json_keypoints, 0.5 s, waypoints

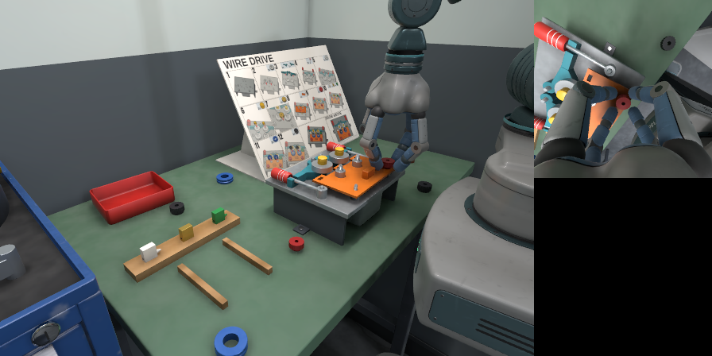R 281 -77 110, 0 1 -100, -92 40 1, 34, tips 0 -26 157, 26 0 158, 0 26 157, -26 0 157. Base. Camera 133 524 364, 52 -72 -45, -82 -58 -1
{"arm": {"points": [281.3, -77.6, 229.8, 305.5, -87.6, 109.6, 256.1, -66.2, 110.0], "thumb": [0.0, -26.4, 157.2], "index": [26.1, 0.0, 157.7], "middle": [0.0, 26.4, 157.2], "ring": [-26.3, 0.0, 157.4]}, "base": [0.0, 0.0, 0.000]}

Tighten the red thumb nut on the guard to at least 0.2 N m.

{"arm": {"points": [281.4, -77.3, 229.8, 302.7, -75.4, 109.7, 259.3, -78.4, 109.9], "thumb": [0.0, -20.2, 157.3], "index": [17.8, 0.0, 157.8], "middle": [0.0, 20.4, 157.3], "ring": [-19.5, 0.0, 157.4]}, "base": [0.6, 0.0, 0.000]}
